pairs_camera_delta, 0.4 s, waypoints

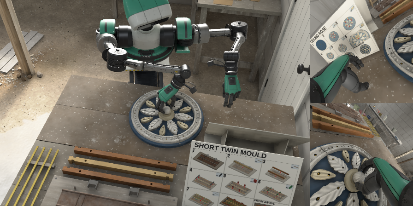R 59 30 1665, 0 68 74, -88 35 -32, 31, tips 15 23 124, 24 69 125, 6 69 125, -10 43 56, -22 42 51. L 351 -14 1650, -2 68 74, -5 -74 67, 49, tips 15 -14 125, 24 -79 125, 6 -79 125, -10 -40 66, -21 -40 59. Base. Camera 1309, 1 -68 -73

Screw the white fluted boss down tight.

R: position x=+1 y=+1 z=+0 rotation rx=-0.5 ry=+15.2 rz=+16.8 grip=+4 thumb thumb_x=+0 thumb_y=-3 thumb_z=+0 index index_x=+0 index_y=+3 index_z=+0 middle middle_x=+1 middle_y=+1 middle_z=+0 ring ring_x=+0 ring_y=+0 ring_z=+0 little little_x=+1 little_y=-1 little_z=+1 | L: position x=+0 y=+0 z=+0 rotation rx=+0.0 ry=+0.0 rz=+0.0 grip=+1 thumb thumb_x=+0 thumb_y=+0 thumb_z=+0 index index_x=+0 index_y=+0 index_z=+0 middle middle_x=+0 middle_y=+0 middle_z=+0 ring ring_x=+0 ring_y=+0 ring_z=+0 little little_x=+0 little_y=+0 little_z=+0 | base forward=+0 left=+0 turn_left=+0.0
